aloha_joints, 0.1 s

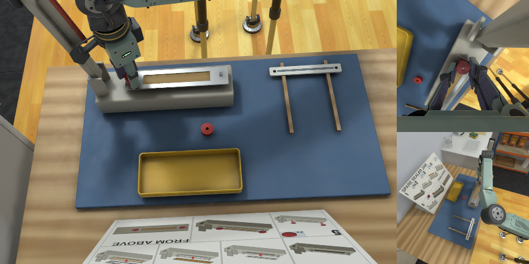R joints -3 106 81 83 75 100 -15, 648 -366 904, 0 0 -100, -93 -38 0, 26. Torso joints 555. Camera 1113 -260 1580, -42 2 -91, 16 98 -6
[-0.044, 1.848, 1.416, 1.453, 1.313, 1.749, -0.270, 0.22, 0.555]

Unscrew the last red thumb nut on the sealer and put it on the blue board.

[-0.045, 1.860, 1.430, 1.452, 1.300, 1.738, -0.450, 0.15, 0.555]
